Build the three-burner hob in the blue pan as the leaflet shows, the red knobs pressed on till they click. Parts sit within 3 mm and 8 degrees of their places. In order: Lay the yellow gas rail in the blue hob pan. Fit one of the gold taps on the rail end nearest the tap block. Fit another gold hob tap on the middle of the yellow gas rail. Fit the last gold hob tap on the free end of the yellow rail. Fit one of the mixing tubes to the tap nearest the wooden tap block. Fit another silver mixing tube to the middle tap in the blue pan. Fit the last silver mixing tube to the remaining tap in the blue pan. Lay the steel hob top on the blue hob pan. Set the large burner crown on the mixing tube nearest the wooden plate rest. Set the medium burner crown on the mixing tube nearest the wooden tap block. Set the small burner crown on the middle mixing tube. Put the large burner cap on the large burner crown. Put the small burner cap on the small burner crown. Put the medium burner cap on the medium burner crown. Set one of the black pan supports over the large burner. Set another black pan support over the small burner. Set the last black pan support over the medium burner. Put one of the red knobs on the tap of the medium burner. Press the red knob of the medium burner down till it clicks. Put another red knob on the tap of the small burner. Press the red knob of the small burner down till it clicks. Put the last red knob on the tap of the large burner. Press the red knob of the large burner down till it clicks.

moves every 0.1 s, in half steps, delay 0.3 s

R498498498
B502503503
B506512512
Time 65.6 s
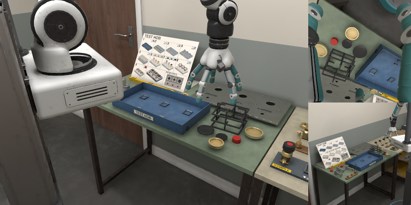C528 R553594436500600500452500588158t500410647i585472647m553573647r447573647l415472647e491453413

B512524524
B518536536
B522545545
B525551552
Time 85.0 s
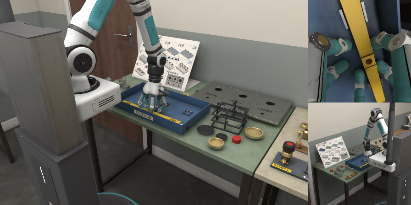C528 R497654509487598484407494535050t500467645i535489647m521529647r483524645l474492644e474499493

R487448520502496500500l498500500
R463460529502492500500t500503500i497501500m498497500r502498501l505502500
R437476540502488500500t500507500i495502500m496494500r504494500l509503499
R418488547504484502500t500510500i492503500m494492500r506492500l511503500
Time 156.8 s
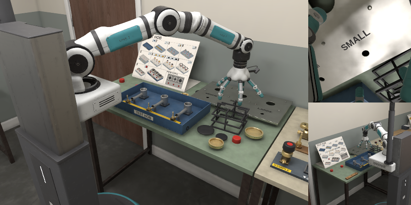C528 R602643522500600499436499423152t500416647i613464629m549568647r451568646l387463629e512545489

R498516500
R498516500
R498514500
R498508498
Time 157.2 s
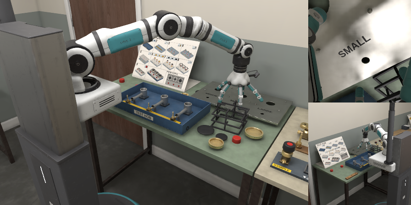C528 R603648522500600499436499423152t500416647i613464629m549568647r451568646l387463629e513549489

hold
hold
R496500500
Rt500504500m498497500r502497500
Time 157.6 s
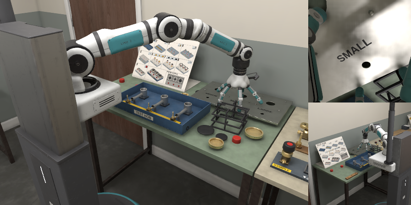C528 R603651522500600500436500423152t500416647i613464629m549568647r451568646l387463629e514551489

Rt500508500m496494500r504494500
Rt500511500m494492500r506492500
Rt500511500m493491500r507491500
Rt500504501m499499501r501498501
Rt500517503i497501502m490485503r510485503l502501502
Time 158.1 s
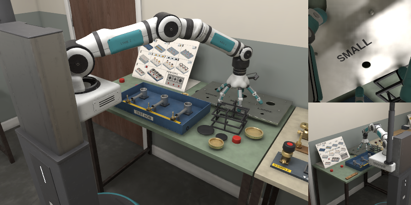C528 R603651522500600500436500423146t500419647i613464629m548565647r452565646l387463629e514550489

Rt500536501i495502505m480471501r521470501l504501503
Rt500552494i494502505m471459496r529458496l506502505
Ri494502505l506502505
Ri494502505l506502505
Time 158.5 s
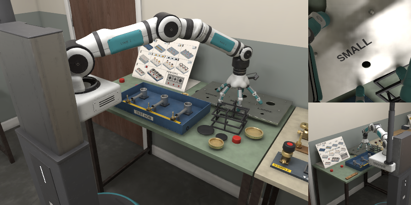C528 R603651522500600499436499423140t500422647i611464631m545564647r456564647l388463630e514551489

Ri494502504l506502505
Ri494502504l506502504
Ri493502504l506502504
R500486500i493502504l506502504
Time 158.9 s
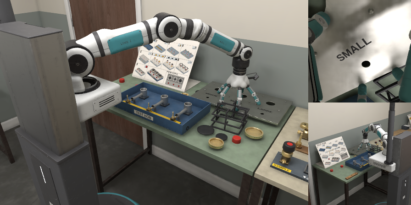C528 R603651522499600499436499423135t500422647i604466636m538563647r461563647l395466635e514551489

R500462500i493502504l506502504
R500436500i494502503l506502504
R498420500i494502503l507502504
R498414500
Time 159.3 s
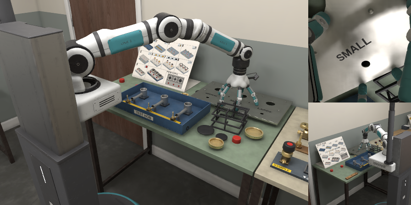C528 R603650522499600499436498423134t500422647i596469641m537563648r462563648l402468640e514551489

R500416500
R498422500
R496428498
R492430496
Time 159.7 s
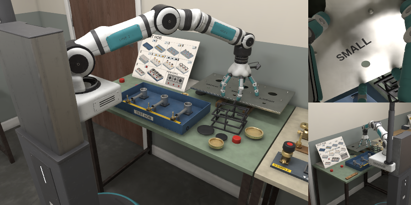C528 R603635522499600498436498423134t500422647i590471645m537563648r463563648l409470645e512543489

R488436492
R482442485
R477446481
R467450475
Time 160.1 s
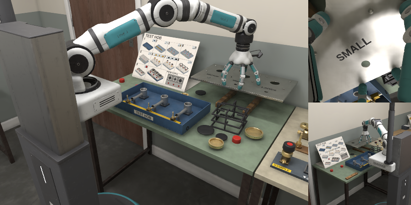C528 R602622522499600498436498423134t500422647i589471645m537563648r463563648l410470645e509536488

R455456467
R445462458
R438470452
R432476452
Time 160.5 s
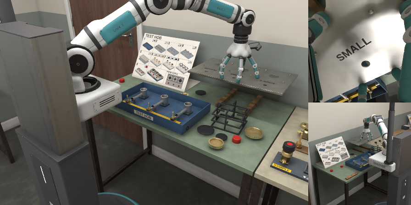C528 R596611517499600498436498423134t500422647i589471645m537563648r463563648l410470645e504525485

R427478458
R425480470
R425482482
R422482495
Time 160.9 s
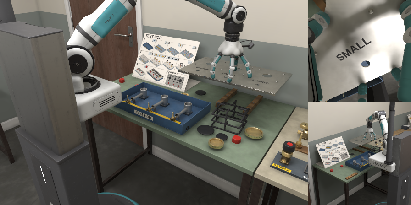C528 R583607506499600498436498423134t500422647i589471645m537563648r463563648l410470645e494509479

R420480507
R419480519
R419480529
R419482535
